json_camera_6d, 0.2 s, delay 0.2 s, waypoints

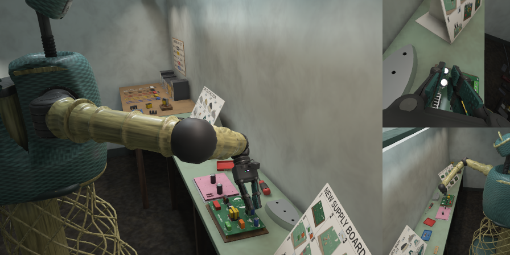R 221 275 1209, 20 93 -31, -97 14 -21, 16. Camera 778, -7 -94 -34
{"arm": {"position": [0.221, 0.275, 1.209], "rotation": [0.154, -0.344, -0.926, -0.967, 0.141, -0.213], "gripper": 0.016}}

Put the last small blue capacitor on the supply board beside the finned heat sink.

{"arm": {"position": [0.223, 0.289, 1.213], "rotation": [0.149, -0.344, -0.927, -0.968, 0.143, -0.208], "gripper": 0.000}}
